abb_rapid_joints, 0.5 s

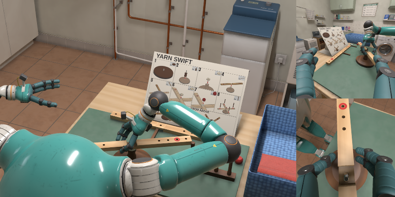R joints 87 61 -51 119 -69 75 -133, 372 -41 113, -25 50 -83, 89 46 2, 45, tips 0 -32 145, 12 31 147, -12 31 147. L joints 28 37 40 121 -68 81 -126, 429 267 231, 43 -90 -7, -90 -43 0, 126, tips 0 75 145, 12 -74 147, -12 -74 147. Torso joints 416. Base. Camera -824 -557 1225, 78 27 -57, 34 -94 2
T_ROB_R: MoveAbsJ [86.7,61.3,-51.2,119.2,-69.5,75.0,-133.1], vmax, fine, tool0;
T_ROB_R: g_MoveTo 45.2;
T_ROB_R: Set_thumb [0.0,-31.7,144.9];
T_ROB_R: Set_index [11.5,30.6,146.6];
T_ROB_R: Set_middle [-11.5,30.6,146.5];
T_ROB_L: MoveAbsJ [28.3,37.3,39.7,120.5,-68.1,81.1,-125.8], vmax, fine, tool0;
T_ROB_L: g_MoveTo 126.1;
T_ROB_L: Set_thumb [0.0,75.2,145.4];
T_ROB_L: Set_index [11.5,-74.1,146.5];
T_ROB_L: Set_middle [-11.5,-74.1,146.5];
Set_torso [415.9];
Set_base [0.0,0.0,0.0];

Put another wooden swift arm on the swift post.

T_ROB_R: MoveAbsJ [92.3,61.6,-49.1,116.0,-66.1,79.1,-128.1], vmax, fine, tool0;
T_ROB_R: g_MoveTo 45.6;
T_ROB_R: Set_thumb [0.0,-32.1,145.1];
T_ROB_R: Set_index [11.5,31.0,146.6];
T_ROB_R: Set_middle [-11.5,31.1,146.6];
T_ROB_L: MoveAbsJ [28.3,37.3,39.6,120.5,-68.1,81.1,-125.8], vmax, fine, tool0;
